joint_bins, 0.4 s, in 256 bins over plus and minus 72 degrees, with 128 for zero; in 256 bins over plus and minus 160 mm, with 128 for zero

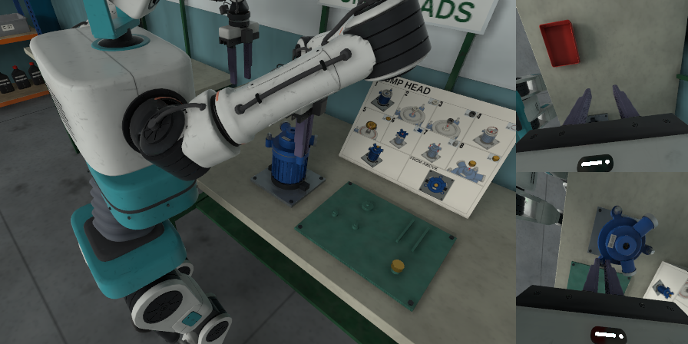R joints 126 34 -126 111 -66 68 139, 416 -157 155, 0 0 -100, 97 24 0, 12. L joints 119 40 -111 92 -69 88 -35, 488 216 219, 0 0 -100, 99 12 0, 52. Torso joints 372. Base. Camera -101 -614 625, 49 61 -63, 78 -62 1

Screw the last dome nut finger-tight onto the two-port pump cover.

128 128 128 128 128 128 133 54 128 128 128 128 128 128 128 103 128 128 128 128
